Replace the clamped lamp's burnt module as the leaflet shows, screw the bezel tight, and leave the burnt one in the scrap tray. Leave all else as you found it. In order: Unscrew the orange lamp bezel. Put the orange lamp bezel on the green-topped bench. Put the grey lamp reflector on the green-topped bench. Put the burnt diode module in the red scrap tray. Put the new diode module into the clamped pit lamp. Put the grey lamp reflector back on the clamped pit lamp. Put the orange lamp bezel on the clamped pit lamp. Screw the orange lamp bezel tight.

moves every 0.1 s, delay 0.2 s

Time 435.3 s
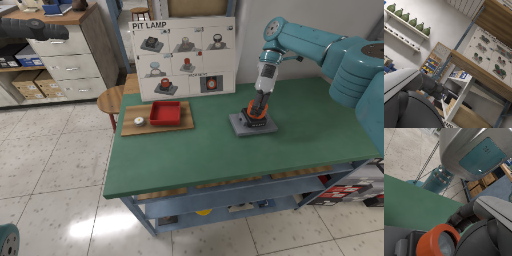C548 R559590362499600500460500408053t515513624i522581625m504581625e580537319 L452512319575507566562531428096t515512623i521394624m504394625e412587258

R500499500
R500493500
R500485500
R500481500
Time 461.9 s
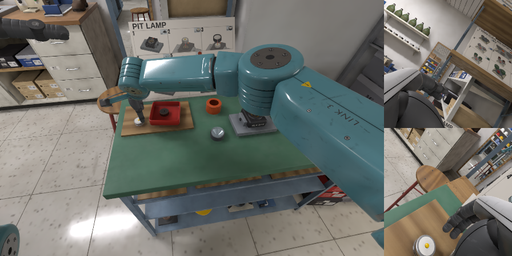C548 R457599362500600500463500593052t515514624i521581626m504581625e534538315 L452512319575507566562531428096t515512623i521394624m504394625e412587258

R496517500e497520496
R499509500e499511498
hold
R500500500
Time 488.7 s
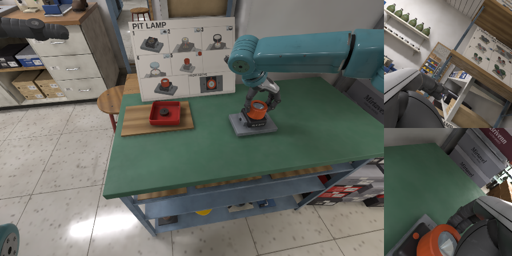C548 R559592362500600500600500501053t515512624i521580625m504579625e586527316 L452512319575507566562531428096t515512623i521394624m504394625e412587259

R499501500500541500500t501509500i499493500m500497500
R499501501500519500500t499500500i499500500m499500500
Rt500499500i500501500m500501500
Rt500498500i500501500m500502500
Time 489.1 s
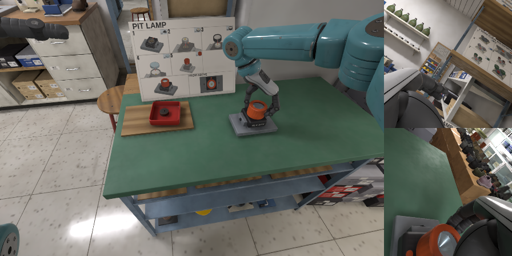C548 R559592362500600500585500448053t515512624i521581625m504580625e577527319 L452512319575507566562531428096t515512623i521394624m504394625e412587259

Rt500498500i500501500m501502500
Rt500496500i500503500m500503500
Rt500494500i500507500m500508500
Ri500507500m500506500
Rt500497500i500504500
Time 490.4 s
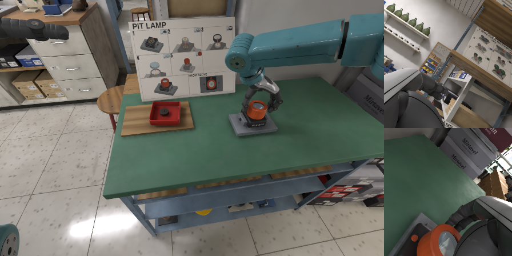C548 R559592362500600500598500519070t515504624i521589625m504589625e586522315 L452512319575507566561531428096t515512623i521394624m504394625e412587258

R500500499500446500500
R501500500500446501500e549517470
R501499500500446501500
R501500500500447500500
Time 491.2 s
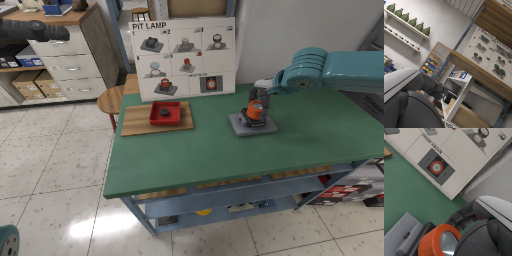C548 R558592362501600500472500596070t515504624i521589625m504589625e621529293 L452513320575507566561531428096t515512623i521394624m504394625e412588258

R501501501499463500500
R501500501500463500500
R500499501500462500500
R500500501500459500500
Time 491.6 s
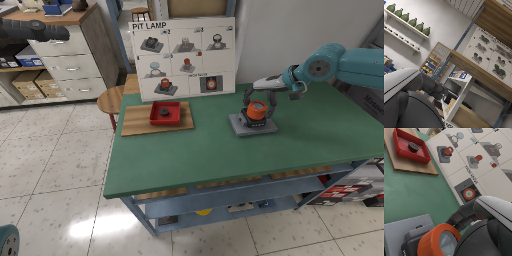C548 R559592362501600499426501567070t515504624i521589625m504589625e621531292 L452513320575507566562531428096t515512623i521394624m504394625e412588258

R500500500500454501500
R499500500500450501500
R499500500500447500500
R499500500500445500500
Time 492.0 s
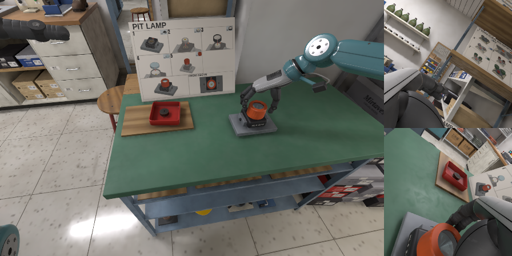C548 R559592362500600500400500507070t515504624i521589625m504589625e613534301 L452512320575507566562531428096t515512623i521394624m504394625e412588258

R499500500500445500500
R500500500500445499500e442502531
R500500499500445498500
R500499500500455498500t501505500i500495500m500495500
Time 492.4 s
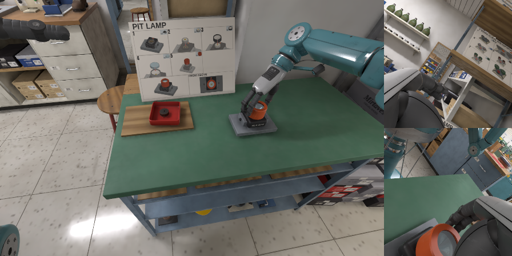C548 R559592362498600500426499433070t515504624i521589625m504589625e592537315 L452512319575507566562531428096t515512623i521394624m504394625e412587258

R500499500500475498500t501510500i500489500m500490500
R501500500t501504500i500497500m500499500
Rt501515499i500491500m500495500
R500500500500502499500t502528495i500482497m501492498
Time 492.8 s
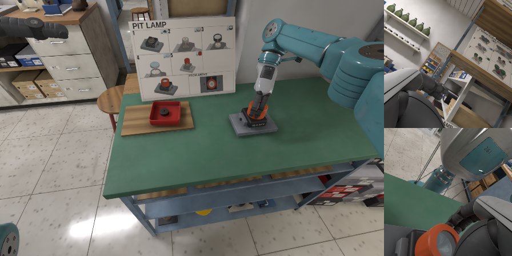C548 R559591362499600500460500408057t515510624i521582625m504582625e579537319 L452512319575507566562531428096t515512623i521394624m504394625e412587259

R500500500t503538490i499475495m501486497
R500500500500511500500t503536491
R500500500500532500500t503537491i499474495m500488498e534496489
R501500500500548500500t502533492i499477496m500489498
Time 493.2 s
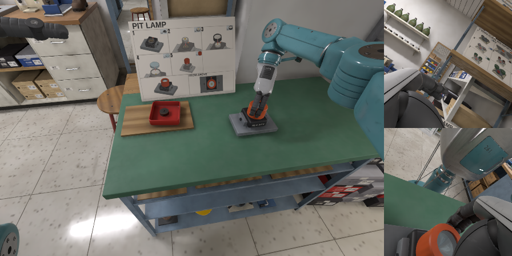C548 R559591362500600500457500410052t515514624i521581625m504580624e580537319 L452512319575507566562531428096t515512623i521394624m504394625e412587259

R501500499500554500500t502528494i500481497m500491499
R500500500500555500500t502522496i500485498m500494499e557495466
R500500500501555501500t503515498i500489499m500496500
R501500500501554501500t502512499i499492499m500497500
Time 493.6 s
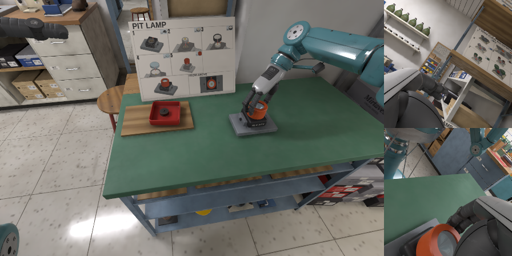C548 R559592362501600500406501467052t514513624i522581625m504579625e604535308 L452512319575507566561531428096t515512623i521394624m504394625e412587258

R501500500500551501500t503510499i499493499m500498500e534493468
R501500500500548501500
R500500499501544500500t503516498i499489499m500495499
R500500499501541500500t503523496i499484498m500493498
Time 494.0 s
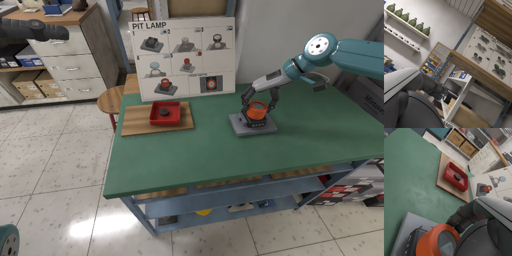C548 R559592362501600499409501541053t515512624i521581625m504580625e619533296 L452512320575506566561531428096t515512623i521394624m504394625e412588258

R500500499500539500500t503526495i499481497m501492498
R499500499500539500500
R499500500501539500500t504525496i500482498m501492499e498502502
R499500500501541500500t504523496i500483498
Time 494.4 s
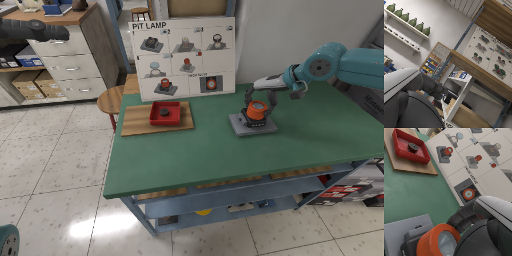C548 R559592362500600499447501585052t514513624i521581625m504580625e622532291 L452512320575507566562531428096t515512623i521394624m504394625e412588258

R500500500501546500500
R499500501500550499500t504520497i499485498m500493499
R499500501500553499500t504519497i499486498e471493530
R499500501501554499500t504518497m500494499
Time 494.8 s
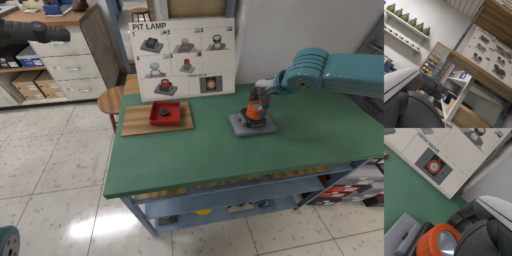C548 R559593362499600499510501599052t514513624i522581625m504580625e617532297 L452513320575507566562531428096t515512623i521394624m504394625e412588258

R499500501500555499500t504518498
R499500501500555499500e457496529
R499500501500555499500t504520497
R499500500500555499500e457495521
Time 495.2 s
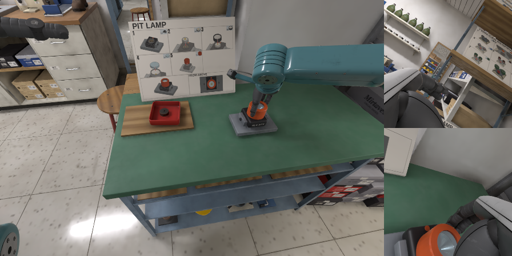C548 R559592362499600500578501562053t515513624i521581625m504580625e601530310 L452512319575507566562531428096t515512623i521394624m504394625e412587259

R499500500500555499500t504522496i499485498m500494499e456488517
R499500501500555499500e456487514
R500500501500555499500i499484498e460494511
R500500501500546499500t501513498i500490499m501496499e469500508
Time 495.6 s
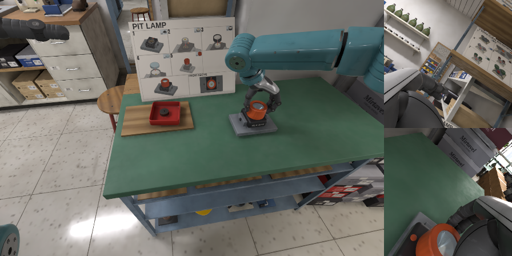C548 R559592362499600500600501496052t516513624i521581625m504579625e588528316 L452512320575507566562531428096t515512623i521394624m504394625e412587258

R500500501500525500500t500502500i500498500m500499500
Rt500499500i500501500m500501500
Rt500499500i500502500m500502500
Rt501499500i500502500m500502500
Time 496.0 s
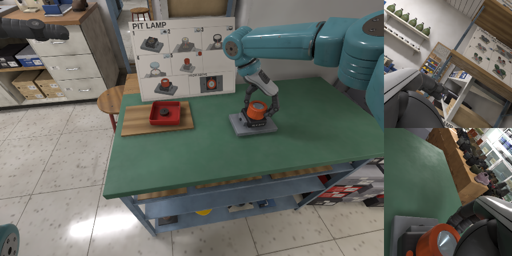C548 R559592362500600500584500446055t516511624i521582625m503580625e576526319 L452512319575507566562531428096t515512623i521394624m504394625e412587258

Rt501498500i500502500m500503500
Rt500492500i500507500m500507500
Rt499494500i500506500
Ri500503500m501505500
R500500500500498500500
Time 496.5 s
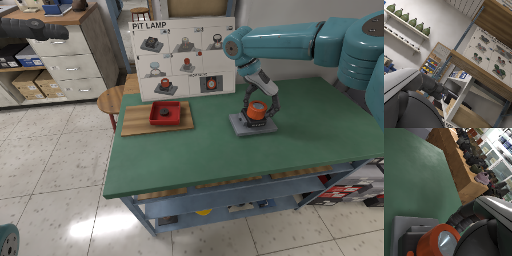C548 R559592362500600500585500447065t516507624i521587625m503586625e576526319 L452512319575507566562531428096t515512623i521394624m504394625e412587258

R500500500500482500500
R500499500500461500500
R500499500500448500500e526483490
R500500500500445500500
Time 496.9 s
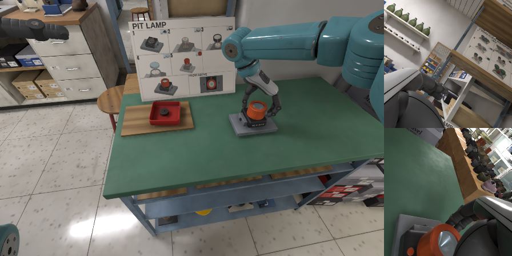C548 R559592362500600500596500472069t515504624i521589625m504589625e580524317 L452512319575507566562531428096t515512623i521394624m504394625e412587258

R500500500500446500500
R500500500500446500500
R500500499500446500500
R499500499500446500500e547515475
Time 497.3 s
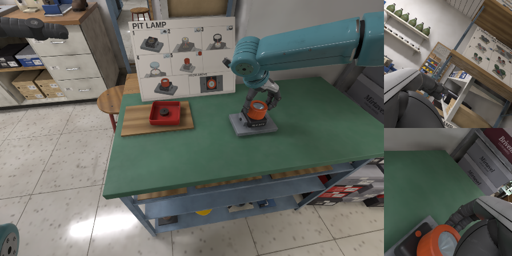C548 R559592362500600500586500551069t515504624i521589625m504589625e594520311 L452512319575506566561531428096t515512623i521394624m504394625e412587259

R500500500500446500500
R502500500500446500500
R501500500500448501500
R500500500500450501500
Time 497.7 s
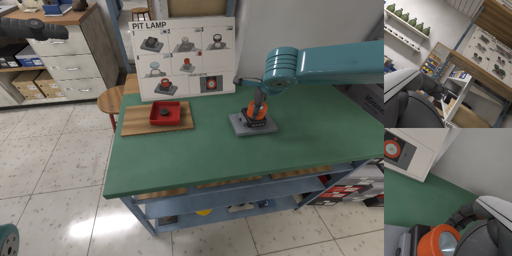C548 R559592362501600500523500597069t515504624i521589625m504589625e613526300 L452512319575507566561531428096t515512623i521394624m504394625e412587258

R501500501500454501500e518506481
R501500501499459501500
R501500501499462500500
R501500501500463500500
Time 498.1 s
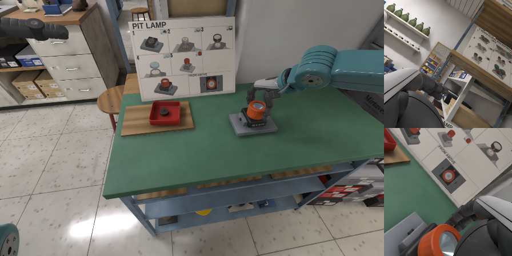C548 R558592362501600500462500593069t515504624i521589625m504589625e621529292 L452512319575507566561531428096t515512623i521394624m504394625e412587258

R501500501500463500500e496510506
R501500501500462500500
R500501500500458500500
R499500501500454501500
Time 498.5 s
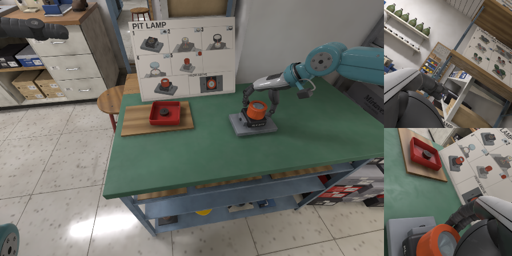C548 R559592362501600500415501553069t515504624i521589625m504589625e620532294 L452512319575507566562531428096t515512623i521394624m504394625e412587258

R499500501500451501500
R499500500500448500500
R500500499500446499500e454503535
R500500500500445499500
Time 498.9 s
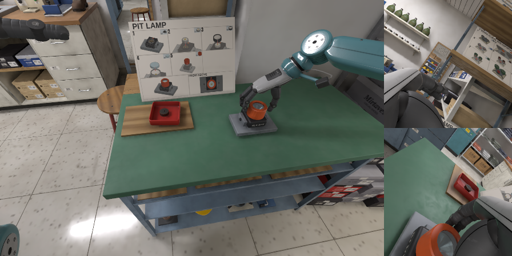C548 R559592362500600500401500485069t515504624i521589625m504589625e609536305 L452512319575507566562531428096t515512623i521394624m504394625e412587258

R499500500500445499500
R499501500500445499500
R500500500500457499500t500506500i500494500m500494500
R500499500500478498500i500489500m500489500
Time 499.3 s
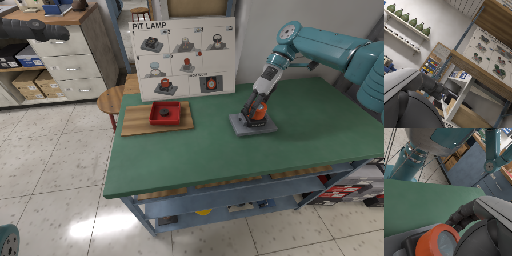C548 R558592362498600500442499418069t515504624i521589625m504589625e585538317 L452512320575507566562531428096t515512623i521394624m504394625e412588258

Rt500506500i500495500m500494500
Rt500505500i500495500m500495500
R501500500500501499500t500506500i500496500m500499500
Rt501520498i500486499m500493499
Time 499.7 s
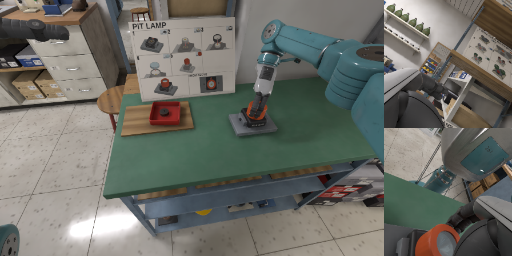C548 R558592362499600500459500409057t515510624i521582625m504581625e579538319 L452512319575507566562531428096t515512623i521394624m504394625e412587258

R501500500500514500500t503534493i499478496m500489498e514495497
R500501501500535500500t503538491i499475495m500487497
R501501501500549500500i499474494m500486497
R501500500501554500500t503534492i499476495m500487497e560495473
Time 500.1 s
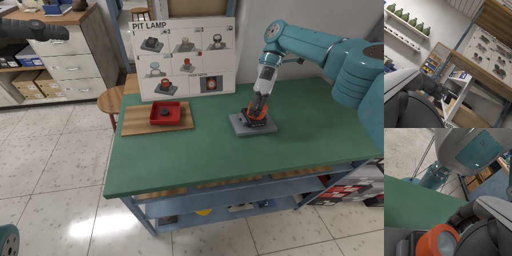C548 R559592362500600500439500421052t515512624i521580625m504579625e586537317 L452512319575506566562531428096t515512623i521394624m504394625e412587258

R501500500501555500500t503529494i499480496m501489498
R501500500500556501500t503523496i499484497m501492498
R501500500500554501500t502517498i499487498m501494499e542495466
R501500500501551501500t502513499i499490499m500495499
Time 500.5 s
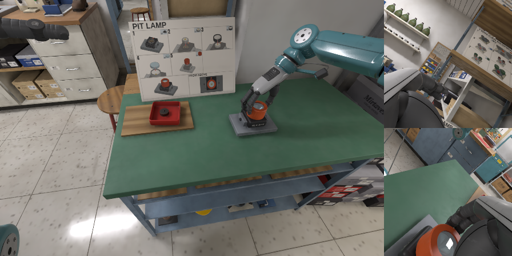C548 R559592362501600500401501489052t515512624i522580625m504579625e609535304 L452512319575506566561531428096t515512623i521394624m504394625e412587258

R501501500501548500500t502510499i499492499m500496499
R501501499500543501500i499491499
R500500499500540501500t502516498i499488499m501494499e511493486
R500500499500538500500t502523497i499483498m501491499
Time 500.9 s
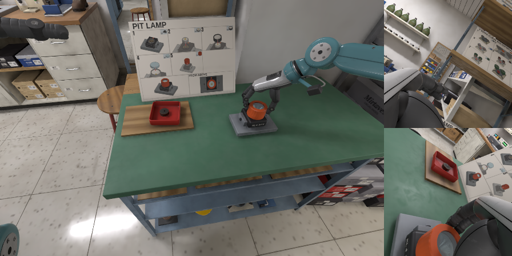C548 R559592362501600500417501555054t515512624i521581625m504580625e621533293 L452512319575506566561531428096t515512623i521394624m504394625e412587259

R500500499500538500500t502527495i499481497m501490498e503500496
R500501499500539500500
R500500500501542500500t503525496
R499500500501546500500t503524496i499482497m500490498
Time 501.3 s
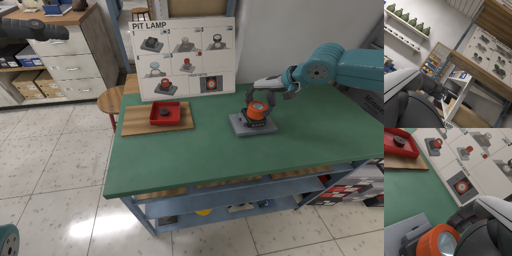C548 R559592362500600499459501591053t514513624i521580625m504580625e622532291 L452512319575507566562531428096t515512623i521394624m504394625e412587259

R499500500500550500500t503522496i499483497m500491498
R499500500500553500500t503520497i499485498
R499500500501555499500m501492499
R499500500500555499500t503519498e459496532
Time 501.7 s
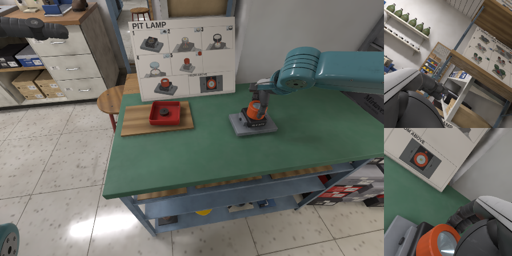C548 R559592362499600499519501598053t515512624i521580625m504580625e617531297 L452512319575507566562531428096t515512623i521394624m504394625e412587259

R499500500500555499500i499486498
R499500500500555499500e457500525
R499501500500555499500e457498521
R498501500500555500500t503521497i499486498e457491517
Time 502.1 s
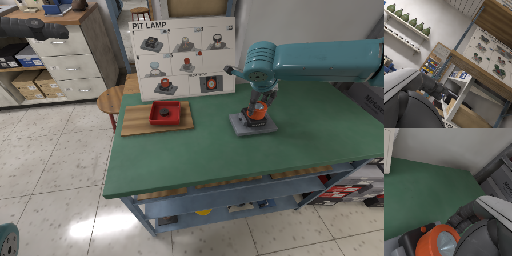C548 R559592362500600500589501545053t515511624i521580625m504579625e597530312 L452512319575507566562531428096t515512623i521394624m504394625e412587258

R499501500500555499500e457489514
R499500501500555499500e461496511
R499500501500546500500t501513499i499491499m500495499e472502507
R499500501501525500500t500502500i500498500m500499500
